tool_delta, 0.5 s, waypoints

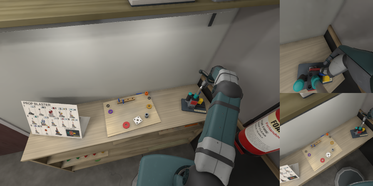R 487 752 635, -38 91 -19, 68 41 60, 5, tips 15 32 124, 15 61 125, 6 44 74. Base. Head 11 51. Camera 927, 0 78 63, 100 0 0

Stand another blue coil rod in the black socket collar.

R503488473500500500501t500500500i500501500m500500500 B500500500
